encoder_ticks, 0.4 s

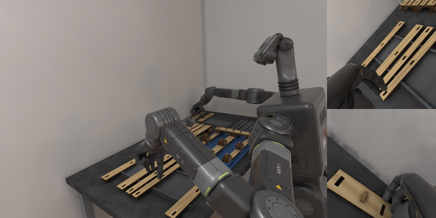R joints 92 41 -75 42 81 -54 -4, 728 -416 -4, 0 0 -100, 100 7 0, 19, tips 17 23 106, 17 69 107, 6 44 68, -10 40 60, -21 39 54. L joints 122 110 -84 122 101 -79 -4, 336 452 129, 0 0 -100, -96 29 0, 41, tips 15 -19 125, 24 -75 126, 6 -75 126, -10 -40 66, -21 -39 60. Torso joints 170. Base. Camera -112 874 502, 65 -71 -27, -75 -66 -8
3095,2511,1195,2530,2970,1428,2001,19,17,23,106,17,69,107,6,44,68,-10,40,60,-21,39,54,3435,3304,1098,3434,3192,1144,2008,41,15,-19,125,24,-75,126,6,-75,126,-10,-40,66,-21,-39,60,170,0,0,2048

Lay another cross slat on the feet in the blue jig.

3111,2515,1198,2539,2967,1406,2009,4,17,28,105,18,63,106,6,44,64,-10,41,57,-21,41,52,3435,3304,1098,3434,3192,1144,2008,41,15,-19,125,24,-75,126,6,-75,126,-10,-40,66,-21,-39,60,170,0,0,2048
